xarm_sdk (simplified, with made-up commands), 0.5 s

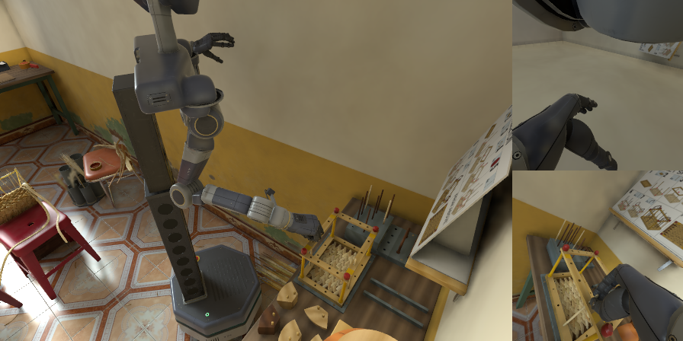R 342 -433 190, 28 -4 -96, 92 -27 28, 0, tips 16 41 122, 16 60 126, 5 50 122, -10 40 66, -21 39 60. L 279 317 601, 89 -2 -45, -35 58 -73, 96, tips 15 12 123, 21 -106 124, 4 -106 125, -13 -107 122, -28 -104 102. Base. Camera -6 -992 980, 23 76 -62, 95 -32 -5
right.set_servo_cartesian([341.6, -433.0, 189.8, 163.7, -2.4, 74.4])
right.set_gripper_position(0)
right.move_thumb(15.8, 40.9, 122.3)
right.move_index(15.7, 59.6, 126.2)
right.move_middle(4.6, 50.3, 121.8)
right.move_ring(-9.7, 40.2, 66.2)
right.move_little(-21.3, 39.1, 59.7)
left.set_servo_cartesian([279.2, 317.3, 600.7, -121.4, 31.0, -108.8])
left.set_gripper_position(850)
left.move_thumb(15.0, 12.0, 123.1)
left.move_index(21.1, -105.7, 124.2)
left.move_middle(4.0, -106.2, 125.3)
left.move_ring(-12.5, -106.9, 121.5)
left.move_little(-28.1, -104.4, 102.2)
base.move(0.0, 0.0, 0.0)

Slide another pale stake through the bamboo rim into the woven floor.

right.set_servo_cartesian([341.7, -433.0, 189.8, 163.7, -2.4, 74.4])
right.set_gripper_position(33)
right.move_thumb(15.7, 36.2, 122.7)
right.move_index(15.8, 59.4, 126.1)
right.move_middle(3.9, 49.4, 121.5)
right.move_ring(-9.7, 40.1, 66.5)
right.move_little(-21.1, 39.0, 60.0)
base.move(0.0, -0.1, 0.0)
